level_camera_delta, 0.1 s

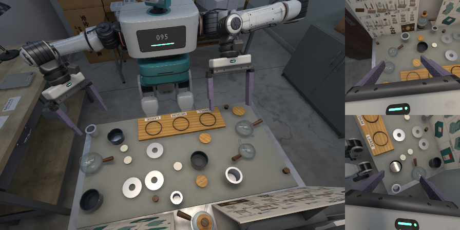R -333 483 360, 26 93 -25, -37 -15 -92, 128. L 192 448 385, 9 82 -57, -99 0 -16, 128. Base. Camera 648, -4 79 61, 100 4 0

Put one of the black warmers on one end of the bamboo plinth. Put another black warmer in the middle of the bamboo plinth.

R533497490502521494500 L500500500 B500500500
